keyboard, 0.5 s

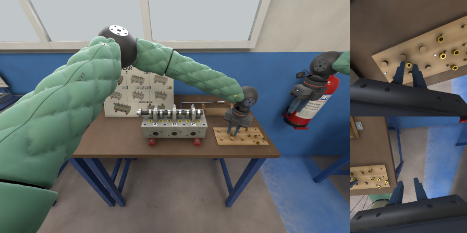R 555 380 506, 0 100 0, 99 0 14, 28. L 286 500 477, 0 100 0, 81 0 -58, 21. Base. Head 0 39. Camera 532, 0 64 77, 100 1 0

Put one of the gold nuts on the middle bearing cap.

L> f6 x21
